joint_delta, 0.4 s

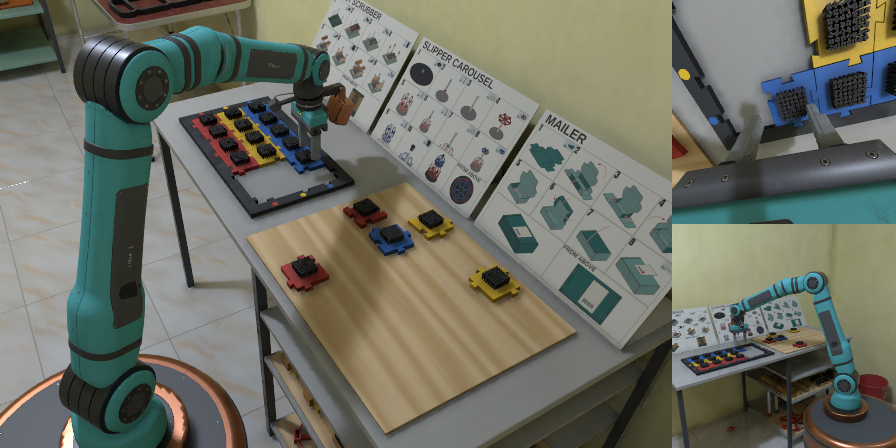R joints -18 14 99 0 66 31, 740 223 59, 0 0 -100, 22 98 0, 58. Camera -83 -807 893, 51 58 -63, 76 -66 2

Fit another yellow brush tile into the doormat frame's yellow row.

R597485500501515628500
